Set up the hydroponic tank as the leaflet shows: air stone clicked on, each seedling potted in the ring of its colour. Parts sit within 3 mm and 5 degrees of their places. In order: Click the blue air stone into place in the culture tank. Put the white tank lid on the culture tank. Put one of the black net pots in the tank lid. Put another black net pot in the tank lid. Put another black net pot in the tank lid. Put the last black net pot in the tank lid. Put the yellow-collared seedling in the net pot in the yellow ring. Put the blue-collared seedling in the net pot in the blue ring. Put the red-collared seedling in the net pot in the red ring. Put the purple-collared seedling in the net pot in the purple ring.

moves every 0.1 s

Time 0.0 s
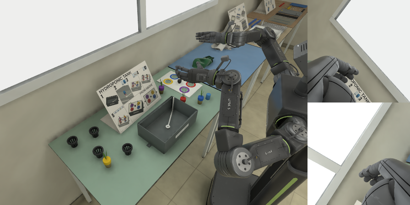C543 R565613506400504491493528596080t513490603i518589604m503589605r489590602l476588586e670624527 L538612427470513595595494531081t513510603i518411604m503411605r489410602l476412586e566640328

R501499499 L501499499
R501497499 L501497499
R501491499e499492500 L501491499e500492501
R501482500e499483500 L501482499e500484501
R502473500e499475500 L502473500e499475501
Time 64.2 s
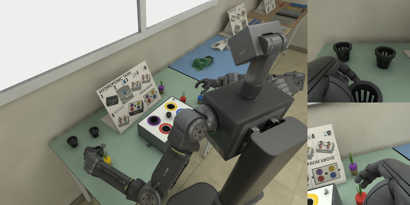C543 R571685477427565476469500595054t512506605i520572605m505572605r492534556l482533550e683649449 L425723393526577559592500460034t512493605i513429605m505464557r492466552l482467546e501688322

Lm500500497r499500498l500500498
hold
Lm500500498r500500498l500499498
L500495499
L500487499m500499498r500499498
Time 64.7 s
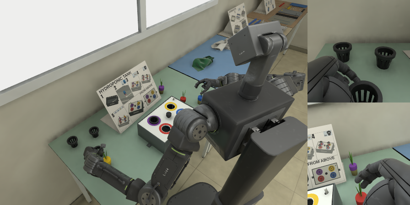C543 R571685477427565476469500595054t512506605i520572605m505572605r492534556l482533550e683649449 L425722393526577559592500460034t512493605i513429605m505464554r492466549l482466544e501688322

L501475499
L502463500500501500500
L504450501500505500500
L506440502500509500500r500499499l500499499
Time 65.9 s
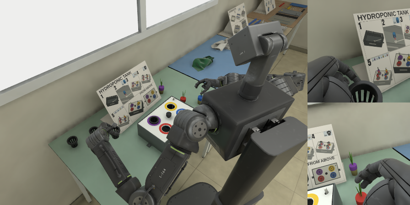C543 R571685477427565476469500595054t512506605i520572605m505572605r492534556l482533550e683649449 L454689402548577541565500424035t512493605i513429605m505463553r492464547l482465542e494676311

L569500522501525499500
L569500522501525499500
L569500522501525499500
L570500521500524499500
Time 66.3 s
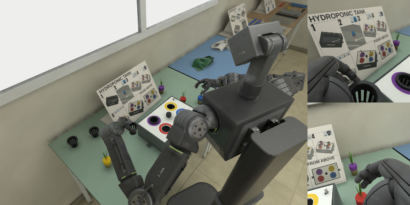C543 R571685477427565476469500595054t512506605i520572605m505572605r492534556l482533550e683649449 L476689408558577527543500410035t512493605i513429605m505463553r492464547l482465542e494676311

L570500521500523499500
L570500521500521500500
L568500521501519499500
L567500520501517499500
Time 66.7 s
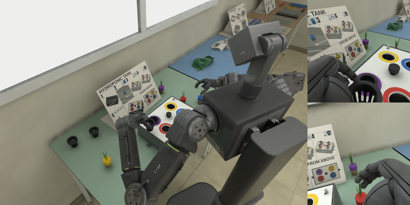C543 R571685477427565476469500595054t512506605i520572605m505572605r492534556l482533550e683649449 L497690414563577513521499402035t512493605i513429605m505463553r492464547l482465542e490677315

L561501518501514499500
L554503516
L543506512
L531510508
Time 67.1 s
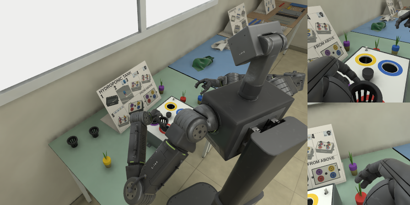C543 R571685477427565476469500595054t512506605i520572605m505572605r492534556l482533550e683649449 L514691419564577507512499401035t512493605i513429605m505463553r492464547l482465542e488679321

L520510505
L510508502
hold
hold
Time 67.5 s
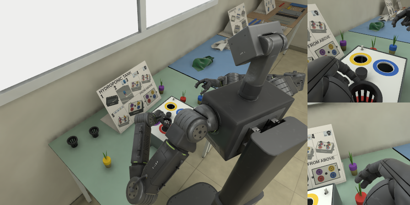C543 R571685477427565476469500595054t512506605i520572605m505572605r492534556l482533550e683649449 L518693420564576507512500401035t512493605i513429605m505463553r492464547l482465542e490682322

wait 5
L499499499
hold
hold
L500500499
hold
hold
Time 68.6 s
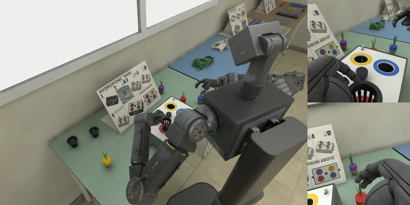C543 R571685477427564476469500595054t512506605i520572605m505572605r492534556l482533550e683649449 L517694420564576507512500401035t512493605i513429605m505463553r492464547l482465542e490682322

L501505498
L502512498
L502520498e511505496
L501525498e513506496
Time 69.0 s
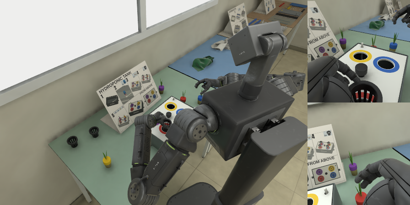C543 R571685477427565476469500595054t512506605i520572605m505572605r492534556l482533550e683649449 L518698420564576508512500401035t512493605i513429605m505463553r492464547l482465542e492682321

L500526499
L500525499
L500519499
L500513499
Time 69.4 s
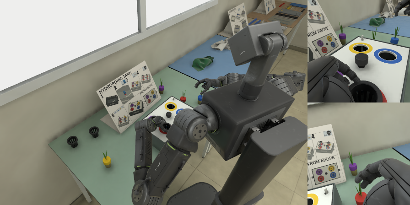C543 R571685477427565476469500595054t512506605i520572605m505572605r492534556l482533550e683649449 L518705420564576507512500401035t512493605i513429605m505463553r492464547l482465542e495684320

L500507499
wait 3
Lt501489499i501511499
Lt500496500i500504500
Lt500501500i500499500
Lt500501500i500499500
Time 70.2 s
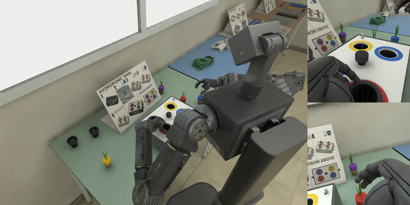C543 R571685477427564476469500595054t512506605i520572605m505572605r492534556l482533550e683649449 L518706420564576507512500401037t512495604i513428605m505463553r492464547l482465542e496684320

Lt500502500i500498500
L501500499t500502500i500498500
Lt500505500i500494500m500500501r500500501l500501501
Lt500510500i500489500m500501505r500501504
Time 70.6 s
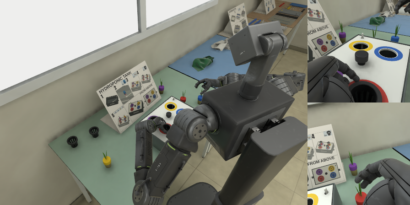C543 R571685477427564476469500595054t512506605i520572605m505572605r492534556l482533550e683649449 L518707420564576507512500401044t512499605i513423606m505463554r492465548l482465543e496684320

Lm500501506r500501503l500502504
Lm500501506r500501506l500501503
Lm500500504r500501504l501501505
Lm500500503r500501504
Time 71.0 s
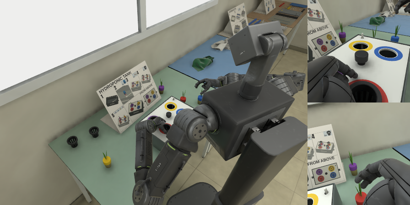C543 R571685477427564476469500595054t512506605i520572605m505572605r492534556l482533550e683649449 L518707420564576507512500401054t512506604i513415605m505464561r492466554l482467548e496684320

Lr500500502l501500503
hold
Ll500500501
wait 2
L497490498
L491481498
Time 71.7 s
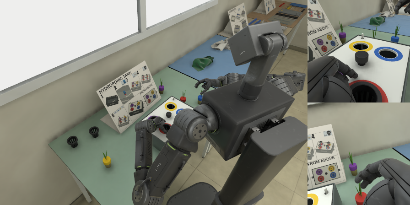C543 R571685477427564476469500595054t512506605i520572605m505572605r492534556l482533550e683649449 L517705420564576507512500401054t512506604i513415605m505464562r492466556l482467550e496684320

L479473497500496500500
L466472496500492500500
L455480495500486500500
L448489494500480500500
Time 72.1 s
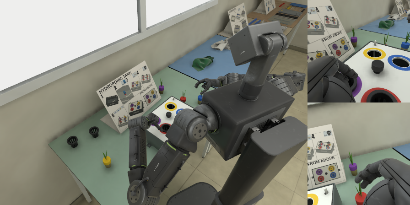C543 R571685477427564476469500595054t512506605i520572605m505572605r492534556l482533550e683649449 L506698419563576514521500402054t512506604i513415605m505464562r492466556l482467550e492680318

L447498494500477500500e512499487
L448502494500475500500e516503489
L451503494500474501500e517506492
L454504494500474501500
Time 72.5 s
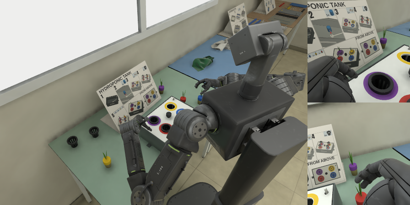C543 R571685477427564476469500595054t512506605i520572605m505572605r492534556l482533550e683649449 L490698419557576530547500411054t512506604i513415605m505464562r492466556l482467550e495680315

L456503494500474501500
L458503494500474500500
L458503495500473500500
L459503495500473500500
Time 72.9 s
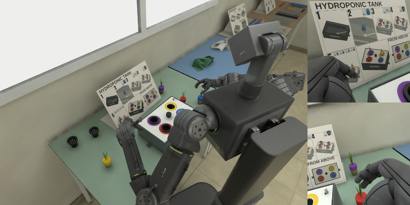C543 R571685477427565476469500595054t512506605i520572605m505572605r492534556l482533550e683649449 L476699418547576545569500428054t512506604i513415605m505464562r492466556l482467550e500683314

L460502496500473501500
L461502495500474501500
L461502496500474501500
L461502495500474500500
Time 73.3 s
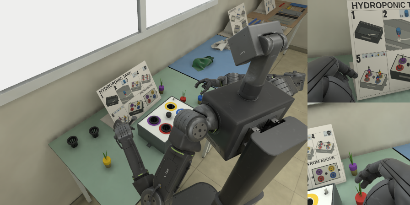C543 R571685477427565476469500595054t512506605i520572605m505572605r492534556l482533550e683649449 L462699417532576556587500450054t512506604i513415605m505464562r492466556l482467550e504687317

L460502496500473500500
L460503496500473500500
L458504496500473501500
L457505496499474501500
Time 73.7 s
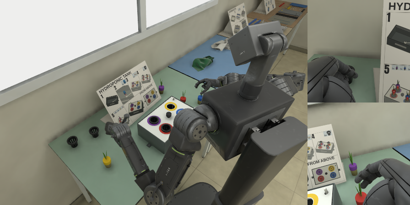C543 R571685477427565476469500595054t512506605i520572605m505572605r492534556l482533550e683649449 L448700416515576563597500477054t512506604i513415605m505464562r492466556l482467550e506692324

L456505496499474501500
L454507497500474500500
L450510497500473500500
L447513497500474500500
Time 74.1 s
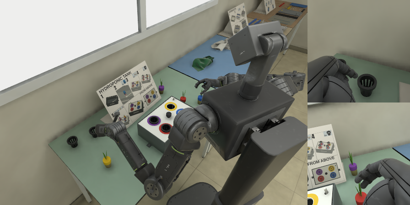C543 R571685477427565476469500595054t512506605i520572605m505572605r492534556l482533550e683649449 L433702416497576565600499505054t512506604i513415605m505464562r492466556l482467550e506696335

L448516498499479501500
L453518500499485501500
L463518503
L473517506
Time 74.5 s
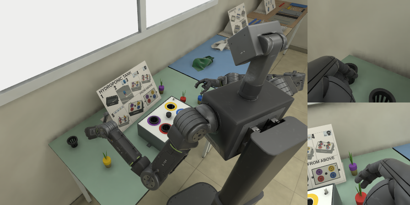C543 R571685477427565476469500595054t512506605i520572605m505572605r492534556l482533550e683649449 L418708416487577563598499521054t512506604i513416605m505464562r492466556l482467550e502696345

L485512505
L493507503
hold
hold
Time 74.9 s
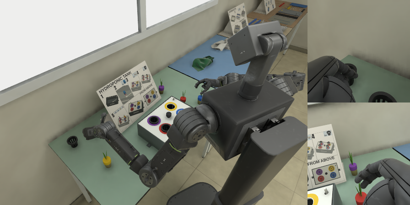C543 R571685477427565476469500595054t512506605i520572605m505572605r492534556l482533550e683649449 L415710417486577563598500521054t512506604i513416605m505464562r492466556l482467550e500696347

hold
L499506505
L498512510
L497520516
L497523519
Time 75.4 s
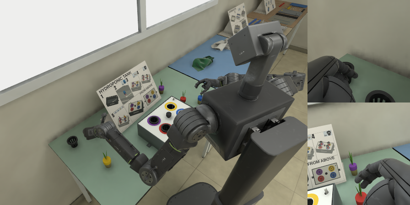C543 R571685477427565476469500595054t512506605i520572605m505572605r492534556l482533550e683649449 L414714420486577563598500522054t512506604i513415605m505464562r492466556l482467550e500696350

L497523519
L497521517
L497517514
L498513510
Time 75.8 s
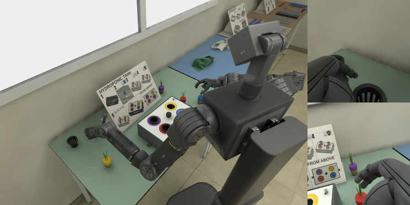C543 R571685477427565476469500595054t512506605i520572605m505572605r492534556l482533550e683649449 L413721426486577562598500521054t512506604i513416605m505464562r492466556l482467550e500696355

L499507506e497499505
hold
hold
L500500499
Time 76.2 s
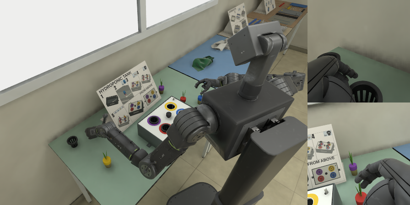C543 R571685477427565476469500595054t512506605i520572605m505572605r492534556l482533550e683649449 L413723428486577563598500522054t512506604i513415605m505464562r492466556l482467550e500696356

hold
hold
Lt500494500i500505500
Lt500489500i500510500
Lt500489500i500510500
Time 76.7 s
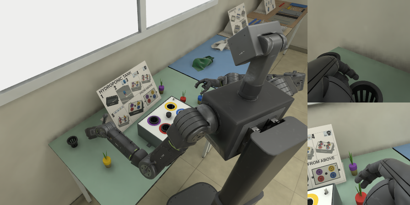C543 R571685477427565476469500595054t512506605i520572605m505572605r492534556l482533550e683649449 L412723428486577563598500522045t512500605i513422606m505464562r492466556l482467550e499696356

Lt500490500i500510500
Lt500498500i500502500
Lt500494500i500506500m500500499r500500499l500500499
Lt501488499i501511499m500500497r500500497l500500498
Lt501487499i501513499
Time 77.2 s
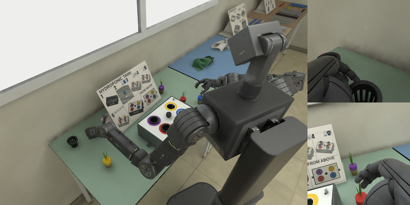C543 R571685477427565476469500595054t512506605i520572605m505572605r492534556l482533550e683649449 L412723428486577563598500522034t512493605i513429605m505464560r492466554l482467549e499696356

Lt501486499i501514499m500500497r500500497l501500498
Lt501486499i501514499m500500497l501499498
Lr500500498
Lm500500497r500500498l500500498
hold
Lm500500498r500500498l500500498
L501498499
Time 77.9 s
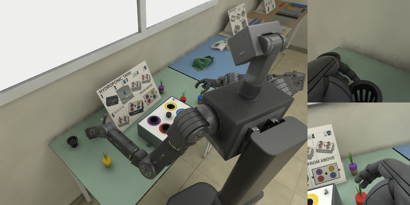C543 R571685477427565476469500595054t512506605i520572605m505572605r492534556l482533550e683649449 L412723428486577563598500522034t513493605i513429605m505464555r492466549l482466545e499696356

L501491499m500499498r500499498l500499498
L503482499
L507469500
L513459502500501500500
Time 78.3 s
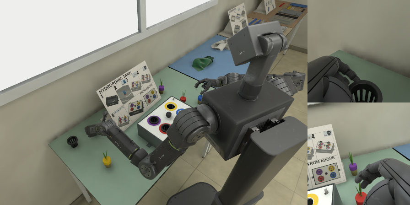C543 R571685477427565476469500595054t512506605i520572605m505572605r492534556l482533550e683649449 L414717428486577563598500522034t513492605i513429605m505463553r492465548l482466543e499696356

L522450504500506500500m500499500r499499499l500499499
L531445505500511500500
L540444506500517500500e492495482
L546446507501521500500e490494480
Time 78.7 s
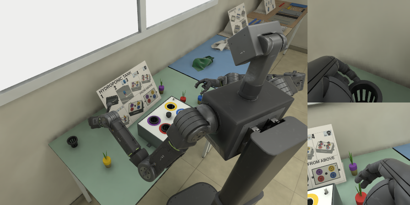C543 R571685477427564476469500595054t512506605i520572605m505572605r492534556l482533550e683649449 L423700429493577564599500511035t513492605i513429605m505462553r491465547l482465542e499696353

L552452509501524500500e490493480
L555459510500525500500e486490476
L557467510500526500500e479482467
L558474511500526499500e470473459
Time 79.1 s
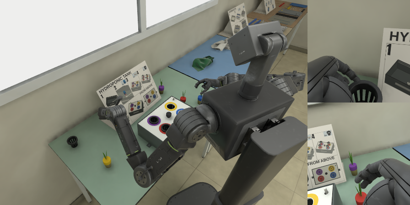C543 R571685477427564476469500595054t512506605i520572605m505572605r492534556l482533550e683649449 L441687432509577563599501485035t513492605i513429605m505462553r491465547l482465542e495693345

L559481510500527499500e469469460
L559485510500527498500e469467465
L559490510500527498500e476473475
L558492510500526498500e483480486
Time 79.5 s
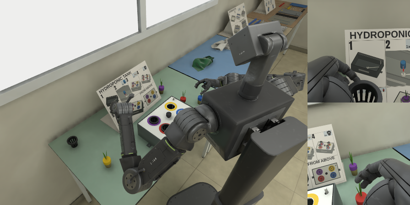C543 R571685477427564476469500595054t512506605i520572605m505572605r492534556l482533550e683649449 L460682436527577558591501458035t513492605i513429605m505462553r491465547l482465542e486683334

L557495511500526499500
L557496511500526499500
L557497511500526499500
L557498511500526499500
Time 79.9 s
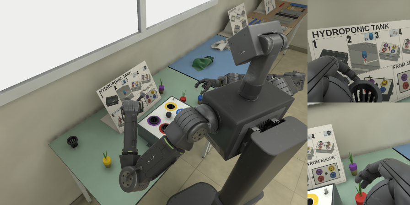C543 R571685477427565476469500595054t512506605i520572605m505572605r492534556l482533550e683649449 L478681439542577548576500435035t513492605i513429605m505462553r491465547l482465542e483680333

L558499511501526500500
L559500511501526500500
L561500512501526499500
L562500512500526499500
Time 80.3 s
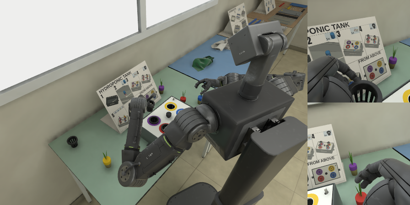C543 R571685477427565476469500595054t512506605i520572605m505572605r492534556l482533550e683649449 L497682442553577535555500416035t513492605i513429605m505462553r491465547l482465542e481680338

L565500513500526499500
L567500513500526499500
L570501514500525499500e498504540
L571503513500524499500e501505542
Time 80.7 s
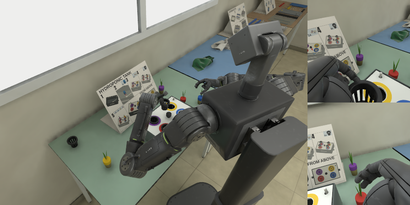C543 R571685477427565476469500595054t512506605i520572605m505572605r492534556l482533550e683649449 L519682446561577519530499405035t513492605i513429605m505462553r491465547l482465542e481683348

L570507513501521500500
L566511512501517500500
L556518510
L543524507500506499500
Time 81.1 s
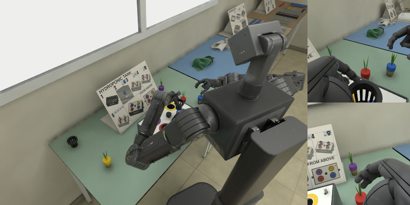C543 R571685477427565476469500595054t512506605i520572605m505572605r492534556l482533550e683649449 L539686450563577508513500401035t513492605i513429605m505462553r491465547l482465542e485686360

L528526504
L515524501
L506516499
L502509499
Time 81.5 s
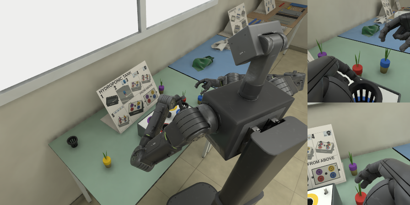C543 R571685477427564476469500595054t512506605i520572605m505572605r492534556l482533550e683649449 L544693450564576507511500401035t513492605i513429605m505462553r491465547l482465542e490690361

hold
hold
hold
hold
L500505498
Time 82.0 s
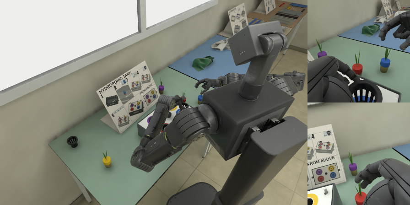C543 R571685477427564476469500595054t512506605i520572605m505572605r492534556l482533550e683649449 L544694450564576507511500401035t513492605i513429605m505462553r491465547l482465542e490690360

L500512497
L500520497
L500525497
L499526498
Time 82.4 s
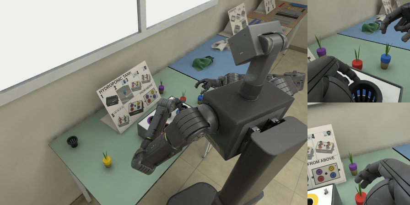C543 R571685477427564476469500595054t512506605i520572605m505572605r492534556l482533550e683649449 L544700450564576507511500401035t513492605i513429605m505462553r491465547l482465542e491691358

L499524498
L499519499
L500513499
hold
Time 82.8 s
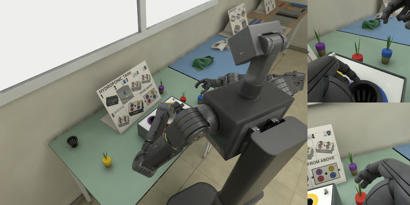C543 R571685477427564476469500595054t512506605i520572605m505572605r492534556l482533550e683649449 L544706450564576507511500401035t513492605i513429605m505462553r491465547l482465542e492692355

Lt500486499r500499500
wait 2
L500500499t500493500i501507500
Lt500501500i500501500r500501500
Li500499500
Lt500501500i500498500
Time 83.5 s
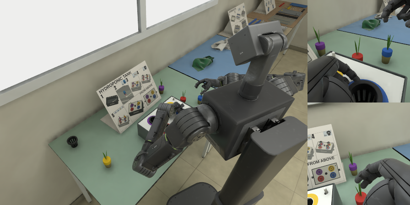C543 R571685477427564476469500595054t512506605i520572605m505572605r492534556l482533550e683649449 L544707450564576507511500401037t513494605i513428605m505462553r492465547l482465542e492692355

Lt500502500i500498500
Lt500503500i500498500
Lt500509500i500492500m500501503r500500502l500502502
Lt499513499i500490500m500502506r500501503l500502504
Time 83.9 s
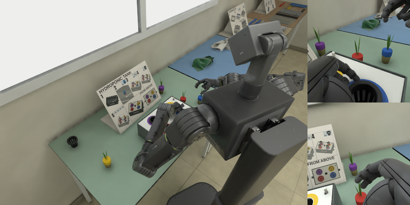C543 R571685477427564476469500595054t512506605i520572605m505572605r492534556l482533550e683649449 L544707450564576507511500401043t513498605i513423606m505462554r492465548l482465543e492692355

Lt499509500m500501506r500501506
Lt500503500m500500505
Lt500499500m500500504r500500504l501500504
hold
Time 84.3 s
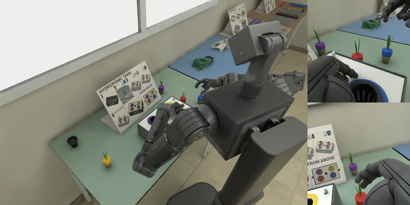C543 R571685477427564476469500595054t512506605i520572605m505572605r492534556l482533550e683649449 L544707450564576507511500401054t513506605i513416605m505464561r492466554l482467547e492692355

Lr500500502
Ll500500501
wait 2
L496490498
L491481497
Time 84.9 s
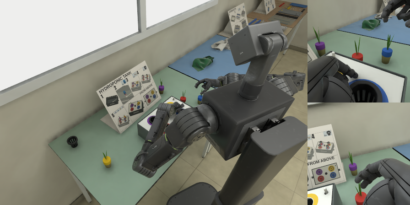C543 R571685477427564476469500595054t512506605i520572605m505572605r492534556l482533550e683649449 L544706450564576507511500401054t512506604i513416605m505464562r492466555l482467550e492692355

L479471493
L467468489500498500500
L453472483500494500500
L442479478500489500500
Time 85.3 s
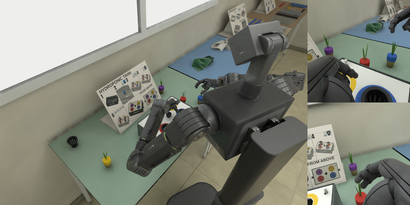C543 R571686477427564476469500595054t512506605i520572605m505572605r492534556l482533550e683649449 L535697448564577508514500401054t512506604i513416605m505464562r492466555l482467550e485687353

L435488474500484500500
L432494473500481500500
L431497472500479500500
L431499472500477501500
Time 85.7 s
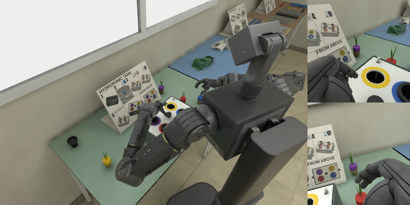C543 R571685477427564476469500595054t512506605i520572605m505572605r492534556l482533550e683649449 L514694440561576520532500405054t512506604i513416605m505464562r492466555l482467550e478677337

L432500473500476501500e498473452
L434500473500475501500
L435500474500474500500
L437501474500474501500
